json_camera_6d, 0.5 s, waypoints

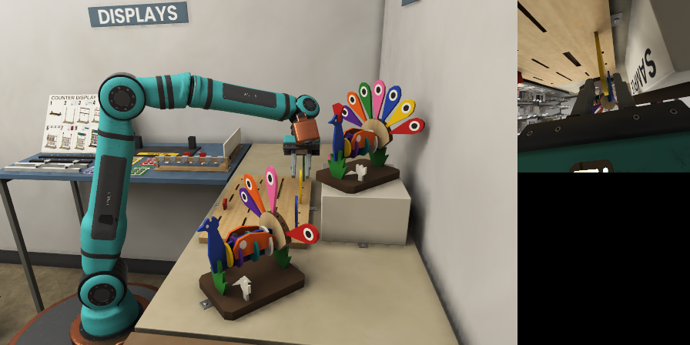R 125 3 1089, -9 91 -41, 99 2 -17, 31. Camera 1351, -4 -94 -35
{"arm": {"position": [0.125, 0.003, 1.089], "rotation": [0.141, 0.420, 0.897, 0.986, 0.021, -0.165], "gripper": 0.031}}

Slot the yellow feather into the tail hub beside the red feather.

{"arm": {"position": [0.125, 0.012, 1.087], "rotation": [0.139, 0.418, 0.898, 0.987, 0.020, -0.163], "gripper": 0.031}}
